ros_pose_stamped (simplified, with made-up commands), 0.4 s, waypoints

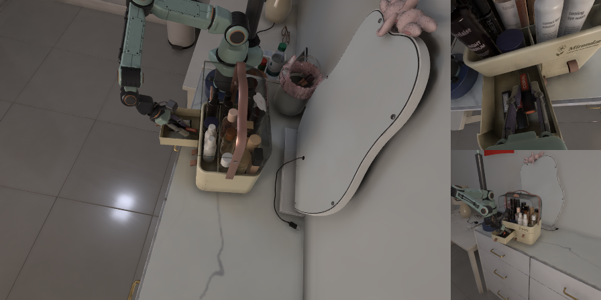R 130 -272 985, 44 57 -69, 80 -60 0, 19. Camera 532 -510 1707, -32 37 -87, 58 81 13
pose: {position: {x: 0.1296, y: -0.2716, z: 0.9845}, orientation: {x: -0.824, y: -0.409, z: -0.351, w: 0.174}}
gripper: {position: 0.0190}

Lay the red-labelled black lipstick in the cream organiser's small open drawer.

pose: {position: {x: 0.1459, y: -0.2498, z: 0.9692}, orientation: {x: -0.824, y: -0.409, z: -0.351, w: 0.173}}
gripper: {position: 0.0143}
